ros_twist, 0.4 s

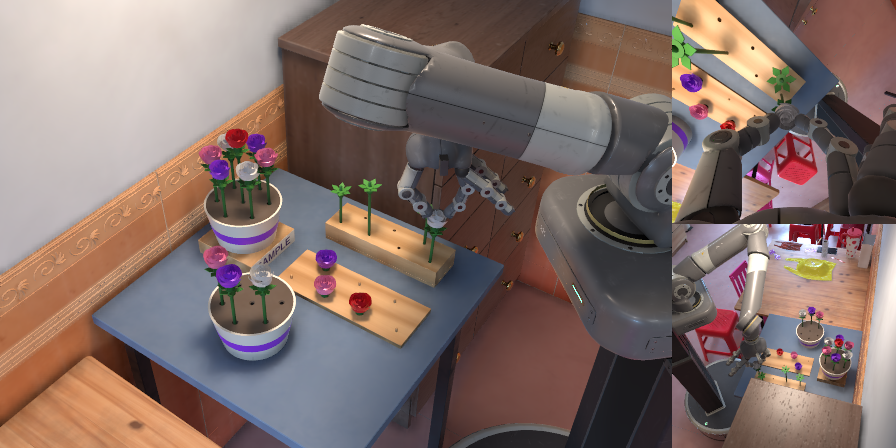R 235 -311 958, -4 1 -100, -99 12 5, 19, tips 0 -18 174, 30 125 157, 0 25 181, -30 124 157. Base. Camera 574 713 1827, -11 -75 -65, -99 15 0

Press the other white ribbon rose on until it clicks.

twist: {linear: {x: 0.000, y: 0.001, z: 0.025}, angular: {x: 0.00, y: 0.00, z: 0.00}}
gripper: {position: 0.043}
thumb: {thumb_x: 0.000, thumb_y: -0.042, thumb_z: 0.000}
index: {index_x: 0.000, index_y: 0.000, index_z: 0.000}
middle: {middle_x: 0.000, middle_y: 0.021, middle_z: -0.006}
ring: {ring_x: 0.000, ring_y: 0.000, ring_z: 0.000}
cmd_vel: {linear: {x: 0.000, y: 0.000}, angular: {z: 0.000}}
